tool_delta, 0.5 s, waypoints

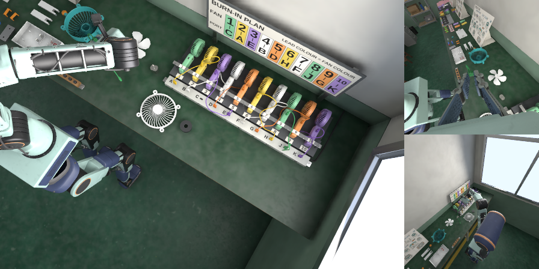R -355 822 480, -54 67 51, 68 -1 74, 15. Base. Camera 1232, -1 98 20, 100 1 0

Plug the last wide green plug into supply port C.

R422507542495496505485 B500500500
